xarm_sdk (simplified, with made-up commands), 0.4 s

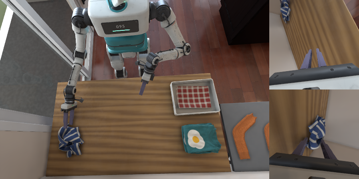R 638 -453 845, 88 -19 -43, 42 -9 90, 60. L 447 93 925, 56 -31 -77, -74 24 -63, 20. Base. Camera 735 101 1899, -30 -5 -95, 4 100 -7
right.set_servo_cartesian([637.9, -452.9, 845.1, 115.4, -0.1, 77.6])
right.set_gripper_position(395)
left.set_servo_cartesian([446.6, 93.2, 924.8, -140.8, -5.6, -112.4])
left.set_gripper_position(135)
base.move(0.0, 0.0, 0.0)

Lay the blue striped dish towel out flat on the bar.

right.set_servo_cartesian([651.2, -455.1, 841.8, 112.9, 0.0, 77.7])
left.set_servo_cartesian([446.6, 93.2, 924.7, -140.8, -5.6, -112.4])
base.move(0.1, 0.0, 0.0)
